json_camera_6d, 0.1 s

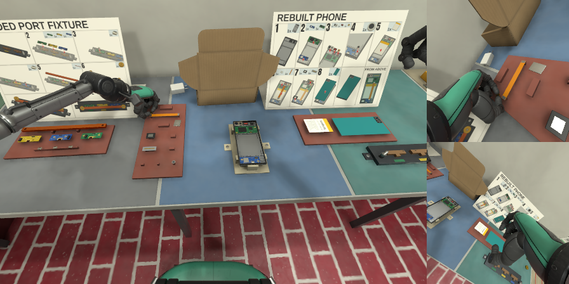R 358 -113 338, 0 61 79, -17 -78 60, 24, tips 17 20 106, 16 73 108, 6 44 74, -10 40 66, -21 39 59. L -223 -102 689, 2 58 81, -50 71 -50, 0, tips 17 -35 106, 19 -56 108, 6 -43 73, -10 -40 65, -21 -39 59. Base. Head 0 45. Camera 493, 0 -60 -80
{"right": {"position": [0.358, -0.113, 0.338], "rotation": [-0.985, 0.136, -0.107, -0.173, -0.782, 0.599], "gripper": 0.024, "thumb": [0.017, 0.020, 0.106], "index": [0.016, 0.073, 0.108], "middle": [0.006, 0.044, 0.074], "ring": [-0.010, 0.040, 0.066], "little": [-0.021, 0.039, 0.059]}, "left": {"position": [-0.223, -0.102, 0.689], "rotation": [0.868, 0.395, -0.302, -0.497, 0.710, -0.499], "gripper": 0.000, "thumb": [0.017, -0.035, 0.106], "index": [0.019, -0.056, 0.108], "middle": [0.006, -0.043, 0.073], "ring": [-0.010, -0.040, 0.065], "little": [-0.021, -0.039, 0.059]}, "base": [0.000, 0.000, 0.000], "head": [0.000, 0.785]}

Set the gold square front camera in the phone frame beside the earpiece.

{"right": {"position": [0.358, -0.113, 0.338], "rotation": [-0.985, 0.136, -0.107, -0.173, -0.782, 0.599], "gripper": 0.024, "thumb": [0.017, 0.020, 0.106], "index": [0.016, 0.074, 0.108], "middle": [0.006, 0.044, 0.074], "ring": [-0.010, 0.040, 0.066], "little": [-0.021, 0.039, 0.059]}, "left": {"position": [-0.223, -0.102, 0.689], "rotation": [0.868, 0.395, -0.302, -0.497, 0.710, -0.499], "gripper": 0.000, "thumb": [0.017, -0.036, 0.106], "index": [0.019, -0.053, 0.107], "middle": [0.006, -0.043, 0.070], "ring": [-0.010, -0.040, 0.062], "little": [-0.021, -0.039, 0.056]}, "base": [0.000, 0.000, 0.000], "head": [0.001, 0.783]}
